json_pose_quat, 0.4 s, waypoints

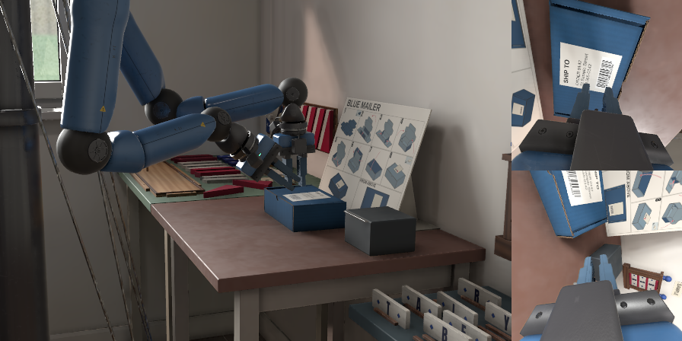R 473 -111 132, 80 -1 -60, 60 -1 80, 13. L 545 42 98, 4 0 -100, -100 1 -4, 25. Base. Camera -81 -1502 427, 31 93 -18, 95 -32 0
{"right": {"position": [0.473, -0.111, 0.132], "rotation": [0.318, 0.638, 0.628, 0.311], "gripper": 0.013}, "left": {"position": [0.545, 0.042, 0.098], "rotation": [0.015, -0.704, 0.710, -0.017], "gripper": 0.025}, "base": [0.000, 0.000, 0.000]}

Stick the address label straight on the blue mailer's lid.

{"right": {"position": [0.472, -0.111, 0.132]}, "left": {"position": [0.509, 0.130, 0.155], "rotation": [0.049, -0.701, 0.703, -0.108]}}
